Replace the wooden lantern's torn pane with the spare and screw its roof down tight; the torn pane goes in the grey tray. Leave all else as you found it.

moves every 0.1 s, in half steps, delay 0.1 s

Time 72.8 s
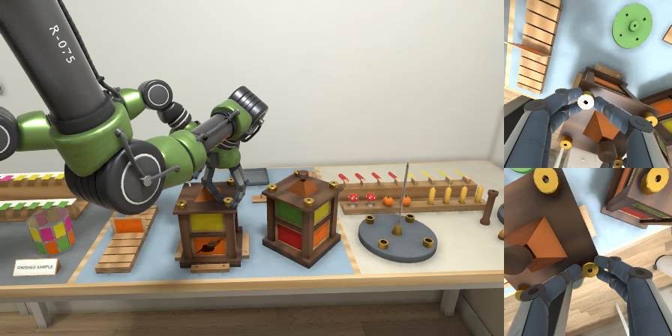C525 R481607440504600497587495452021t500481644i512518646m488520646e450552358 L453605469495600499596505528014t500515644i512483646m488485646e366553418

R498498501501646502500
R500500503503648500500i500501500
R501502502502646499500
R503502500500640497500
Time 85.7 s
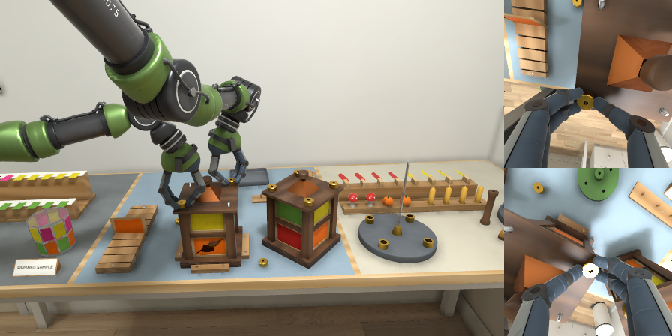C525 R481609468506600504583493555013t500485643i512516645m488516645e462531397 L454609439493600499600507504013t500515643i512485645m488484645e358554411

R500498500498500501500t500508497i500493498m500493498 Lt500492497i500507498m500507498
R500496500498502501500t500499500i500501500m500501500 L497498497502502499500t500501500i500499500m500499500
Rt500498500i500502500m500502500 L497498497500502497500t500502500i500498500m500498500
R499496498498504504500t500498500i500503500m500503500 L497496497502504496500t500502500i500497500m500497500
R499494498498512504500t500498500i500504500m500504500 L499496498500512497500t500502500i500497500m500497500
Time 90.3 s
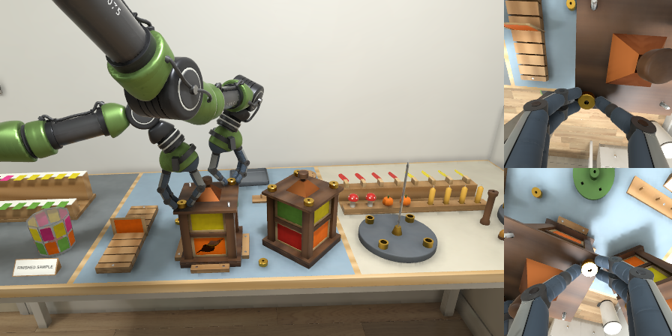C525 R481608468505600502593494536020t500481645i512519646m488519647e462532395 L453608439495600501598505483021t500520645i512482646m488482646e358554411

R497496500501646502500 L502496493499646498500
R497498500501652502500t500498500m500502500 L502496493497652497500
R497498500501654502500t500498500i500501500 L500498494497654497500i500498500m500498500
R498500501501654502500 L496500495499656498500t500501500i500498500
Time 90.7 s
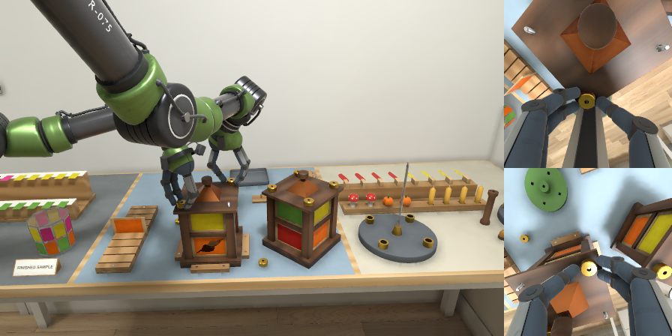C525 R482608468506600498594494468025t500479645i512521646m488521647e460539387 L453608439496600504565506424023t500521645i512480646m488480647e363554414

R500500503501648502500m500501500 L495500497500648500500t500502501i500498500m500498500
R498500501503608500500t500499500i500501500 L495500497500610500500
R498498501503562500500 Lt500502501i500499500
hold
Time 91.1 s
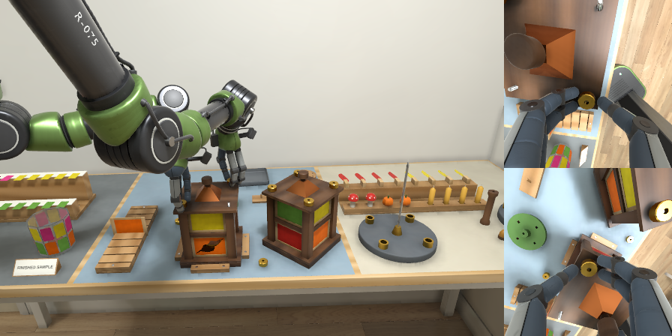C525 R482608469503600495549494413027t500477645i512522646m488522647e455545377 L453609439501600506497506400027t500522645i512478647m488478647e373552418

hold
hold
hold
Rt500503500i500496500m500496500 Lt500495500i500504500m500504500
R499500498500498500500t500504500m500495500 L499498498500498500500i500505500m500505500
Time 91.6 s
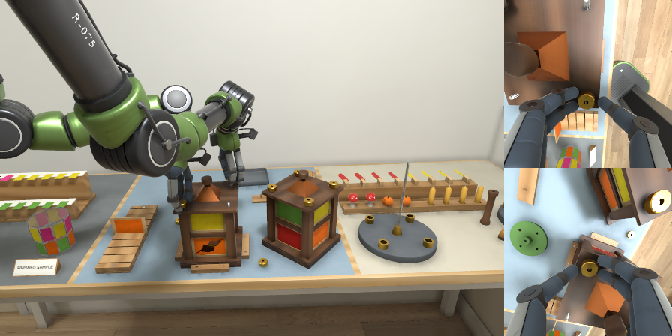C525 R482608469502600496543495410028t500477645i512522646m488522647e454546376 L453609439501600505490505401028t500523646i512478647m488478647e374552419

R499500498500496500500t500504500i500496500m500495500 L499498498500496500500t500494500i500505500m500505500
R499500498500494500500t500504500i500496500m500495500 L497500500500494500500t500496500i500505500m500505500
R499500498500486500500t500504500i500496500m500499500 L497500497498486501500t500495498i500503499m500503499
R497500500501448502500t500503499i500498499m500497499 L497500497498448501500t500489495i500508497m500508497
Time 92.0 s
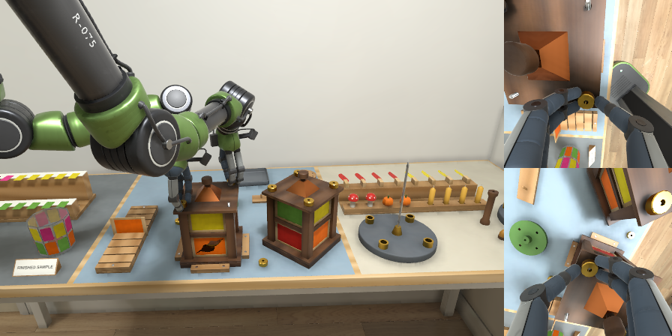C525 R482608469503600496545495411019t500481645i512518646m488518647e454545376 L453608439501600505492505400019t500518646i512482647m488482647e374552419

R496498498501406502500t500507497i500495498m500493497 L499500496498406501500t500483492i500512495m500513495
R496498498501372502500t500511495i500492497m500490496 L500498497499372498500i500513495m500513495
R493496498501356502500t500512495i500491497m500490496 L502498499499354498500t500484493i500514495m500515495
R495496497501350502500t500513494i500490496m500489496 L502496499499348498500
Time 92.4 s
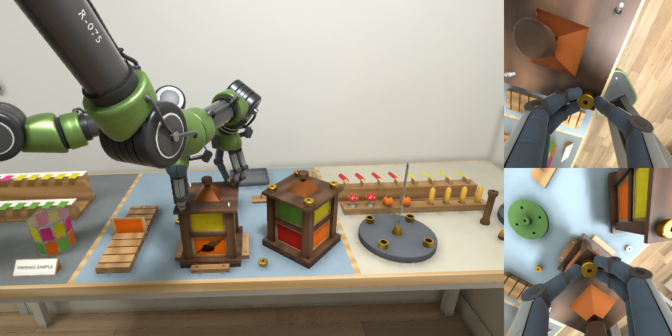C525 R482609468504600497576495435016t500483645i512516646m488516646e457543380 L453609438498600505531505405015t500515644i512483646m488483646e370553417

R495496497500348503500t500515494i500489496m500488496 L500498500500346497500m500514495
R498496494498346501500 L498498501502346499500
R498496494498354501500 L500498503502354499500
R498496494498392501500 L498498501500392497500
